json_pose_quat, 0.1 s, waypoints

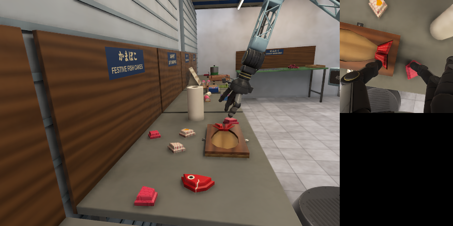R 609 -205 847, 38 -8 -92, -7 -100 6, 75, tips 0 -50 176, 30 125 157, 0 48 178, -30 125 157. Base. Camera 908 826 1127, 1 -97 -26, -100 0 -7
{"arm": {"position": [0.609, -0.205, 0.847], "rotation": [0.037, 0.980, -0.027, 0.195], "gripper": 0.075, "thumb": [0.000, -0.050, 0.176], "index": [0.030, 0.125, 0.157], "middle": [0.000, 0.048, 0.178], "ring": [-0.030, 0.125, 0.157]}, "base": [0.000, 0.000, 0.000]}

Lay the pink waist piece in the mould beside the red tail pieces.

{"arm": {"position": [0.585, -0.275, 0.843], "rotation": [-0.007, 0.977, 0.088, 0.197], "gripper": 0.077, "thumb": [0.000, -0.051, 0.176], "index": [0.030, 0.124, 0.157], "middle": [0.000, 0.049, 0.178], "ring": [-0.030, 0.124, 0.157]}}
